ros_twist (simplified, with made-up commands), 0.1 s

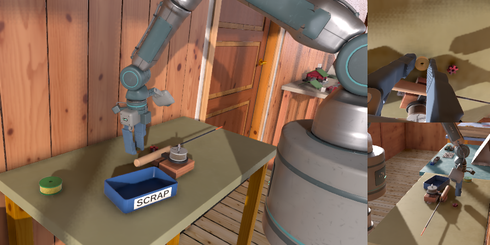R 624 26 40, 0 -14 -99, 9 -99 13, 30. Camera 1 755 466, 50 -80 -32, -82 -56 11

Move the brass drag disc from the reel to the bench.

twist: {linear: {x: -0.004, y: 0.004, z: -0.083}, angular: {x: 0.00, y: 0.00, z: 0.00}}
gripper: {position: 0.024}
